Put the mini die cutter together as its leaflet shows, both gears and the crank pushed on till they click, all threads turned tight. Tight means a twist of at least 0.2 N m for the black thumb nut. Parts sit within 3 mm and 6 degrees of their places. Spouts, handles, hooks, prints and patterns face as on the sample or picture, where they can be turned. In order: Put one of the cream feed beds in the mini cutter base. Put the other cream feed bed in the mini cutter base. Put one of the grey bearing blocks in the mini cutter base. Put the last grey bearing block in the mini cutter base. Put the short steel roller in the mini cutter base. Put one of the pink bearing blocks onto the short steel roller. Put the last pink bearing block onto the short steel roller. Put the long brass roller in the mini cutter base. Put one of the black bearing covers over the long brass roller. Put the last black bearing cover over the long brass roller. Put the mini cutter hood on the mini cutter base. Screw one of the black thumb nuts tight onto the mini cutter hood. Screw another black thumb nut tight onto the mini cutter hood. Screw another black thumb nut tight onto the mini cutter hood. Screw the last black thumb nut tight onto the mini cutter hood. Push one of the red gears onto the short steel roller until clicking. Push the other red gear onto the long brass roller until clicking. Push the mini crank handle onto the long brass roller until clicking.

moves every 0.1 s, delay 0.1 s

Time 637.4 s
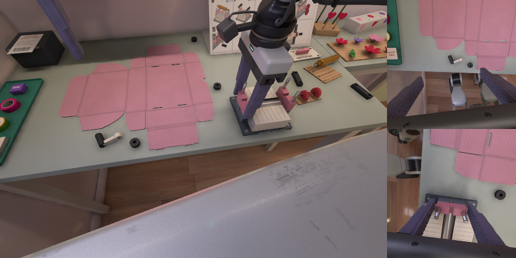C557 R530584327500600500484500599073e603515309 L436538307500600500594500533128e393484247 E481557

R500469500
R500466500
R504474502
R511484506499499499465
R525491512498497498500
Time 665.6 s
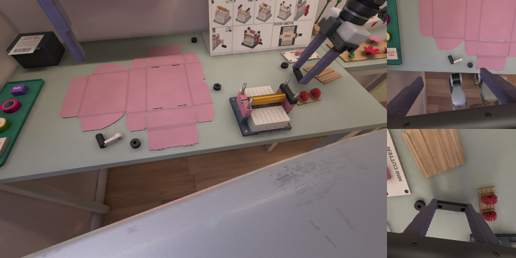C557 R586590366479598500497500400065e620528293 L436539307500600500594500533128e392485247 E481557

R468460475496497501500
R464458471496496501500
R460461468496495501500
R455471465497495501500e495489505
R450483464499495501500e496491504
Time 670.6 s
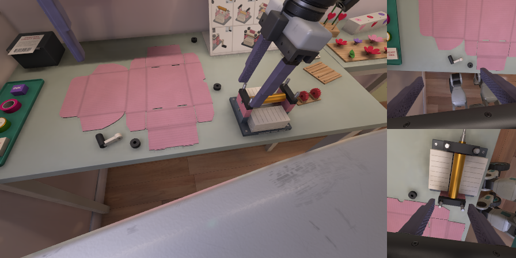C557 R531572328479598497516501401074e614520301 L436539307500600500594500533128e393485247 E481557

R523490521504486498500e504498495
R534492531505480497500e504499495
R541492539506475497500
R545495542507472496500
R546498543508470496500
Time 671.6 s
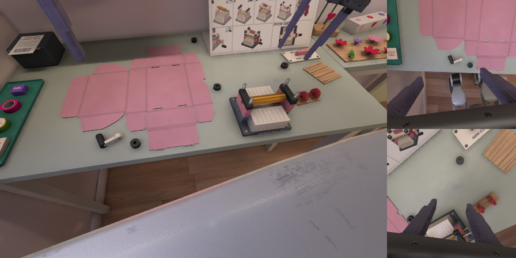C557 R570569365489599505586513450066e615523299 L436539307500600500594500533128e392485247 E480557

R541519547509472495500
R542518547509473494500
R541517546509474493500
R538517543507476493500
R532518538506480494500
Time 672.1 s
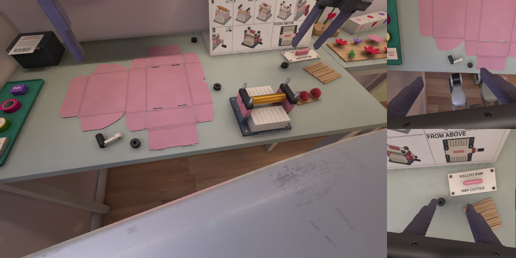C557 R593579389492598515600508501066e610523305 L436539307500600500594500533128e392484247 E481557

R521517527505486495500
R511515516503492497500
R504509508502497498500
hold
hold
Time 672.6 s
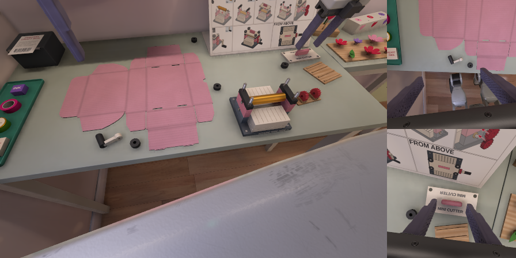C557 R603587402495598520597501524066e600526314 L436539307500600500594500533128e393484247 E480557

hold
R500507501
R500515502
R499517502
R499514502
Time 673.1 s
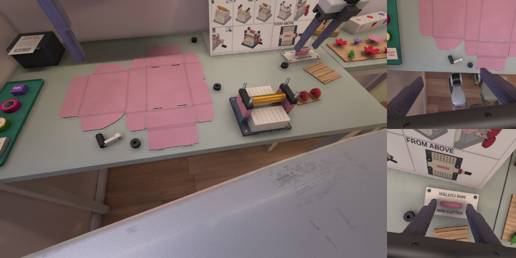C557 R604590402495598520597500524066e601527314 L436539307500600500594500533128e393485247 E481557

R499508501
hold
R500500500
R501500500500500500460
R500500500500500500460
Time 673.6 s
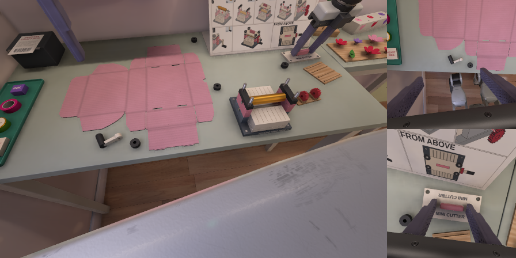C557 R603594403495598520597500524066e600529314 L436539307500600500594500533128e393485247 E480557

R500500500500500500460
hold
R500500500500500500460
R500500500500500500490
R500500500500500500490
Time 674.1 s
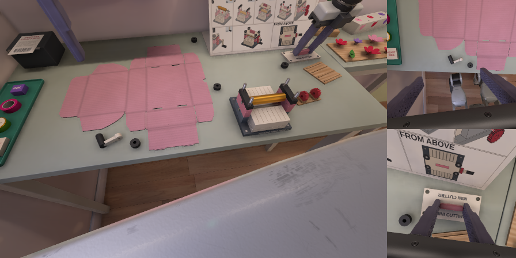C557 R603594403495598520597500524051e600529314 L436539307500600500594500533128e393485247 E481557

R500500500500500500490
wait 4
R499491500
R498483497
R490478488500501500500
R483476476
R475473464499501501500
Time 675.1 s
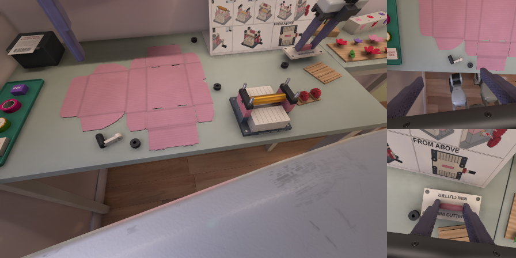C557 R600586399496598520597499523051e603526311 L436539307500600500594500533128e393485247 E481557

R468471456
R464470453499501501500
R463470452498502501500
R462472451
R460475451499501501500e508495488
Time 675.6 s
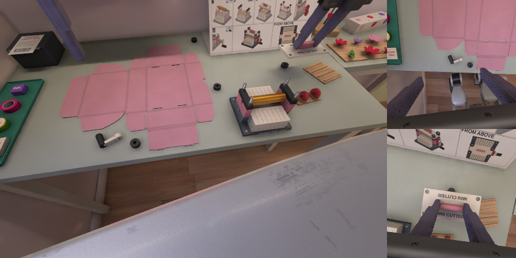C557 R582570375496598520598500520051e617525297 L436539307500600500594500533128e393485247 E480557

R459481450499501500500
R458487449499502500500
R458493449
R458496448499501501500
R460498451499501501500
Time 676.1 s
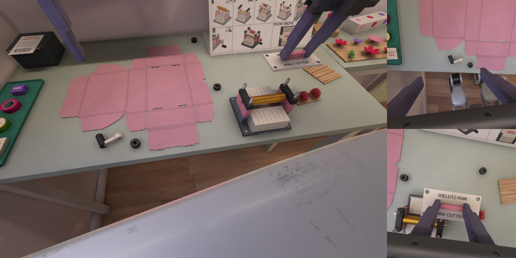C557 R560563347497598521598499517051e620523293 L436539307500600500594500533128e393485247 E481557

R465500457499501501500
R474504469e493492507
R484507481e495494504
R492508491499501500500e499498502
R497508497
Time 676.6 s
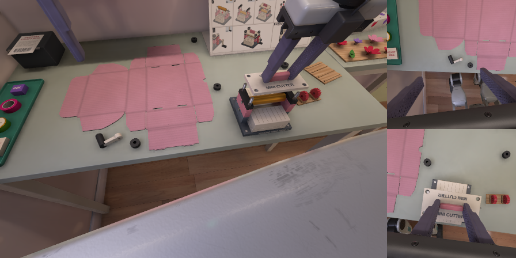C557 R546565330497598521599500516051e618520296 L436539307500600500594500533128e393485247 E481557

hold
R500501500
hold
hold
R500502501500499501500
R500504501499499501500
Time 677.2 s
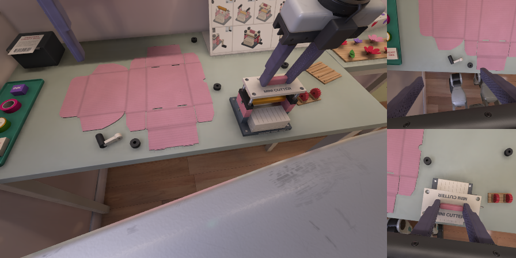C557 R546566330497598521599500515051e617520296 L436539307500600500594500533128e393484247 E480557

R501506500
R500506500499500501500
R500507501498500502500
R501507501497500502500
R500508501
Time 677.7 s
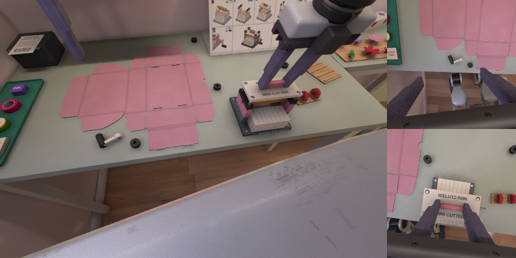C557 R546570330494598518599503516051e618522295 L436539307500600500594500533128e393485247 E481557

R500508500
R500506500503500498500
R499504499504500497500
hold
R500501500
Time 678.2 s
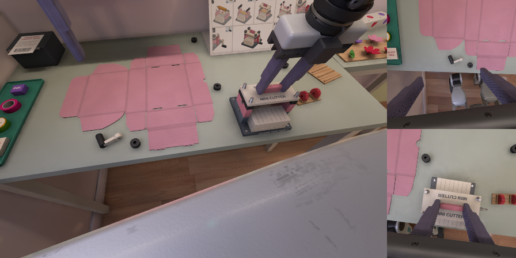C557 R546573330497598520599500516051e618523295 L436539307500600500594500533128e393485247 E480557

hold
hold
R500500500500500500510
R500500500500500500507
hold
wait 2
